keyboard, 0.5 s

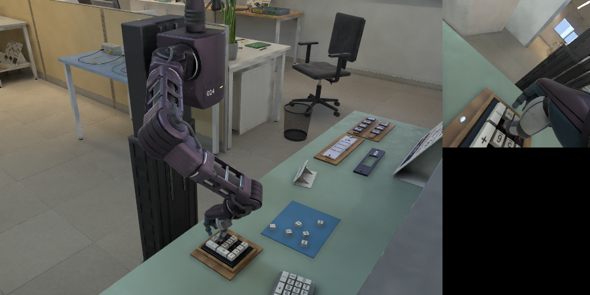R -12 693 789, -1 100 1, -76 -1 65, 13, tips 13 22 104, 13 58 106, 6 37 62, -8 34 56, -18 33 50. Base. Camera 1502, 0 47 88, 100 -1 0

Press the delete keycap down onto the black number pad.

> d9 r4 s9 k5 l5
